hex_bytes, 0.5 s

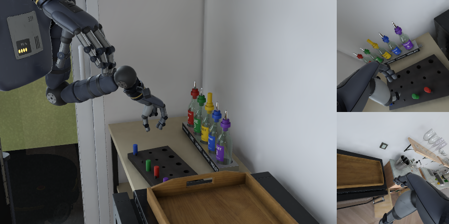R -169 253 912, 0 100 0, 93 0 -36, 96, tips 15 -12 123, 21 106 124, 4 106 125, -13 107 122, -28 104 102. L -51 632 1484, -4 100 4, -82 -1 -57, 31, tips 15 -24 124, 24 -70 125, 6 -70 125, -10 -40 66, -21 -40 59. Base. Camera 819, 0 36 93, 100 0 0

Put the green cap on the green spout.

8008008008008008000008008008008008008008008008008008008008008008007DB8E47E682788C73BAFD800800800800800800800800800800800800800800800800800800
